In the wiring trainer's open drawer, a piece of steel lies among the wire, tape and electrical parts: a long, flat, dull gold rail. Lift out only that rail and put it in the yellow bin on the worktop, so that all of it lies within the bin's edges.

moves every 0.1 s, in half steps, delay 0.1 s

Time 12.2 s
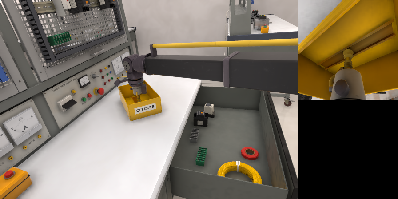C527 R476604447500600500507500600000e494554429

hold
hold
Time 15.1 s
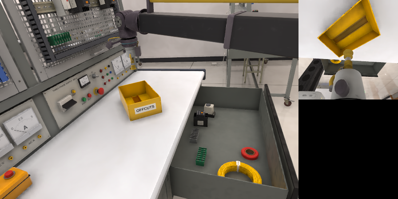C527 R476561447500600500507500600040e494515429

done
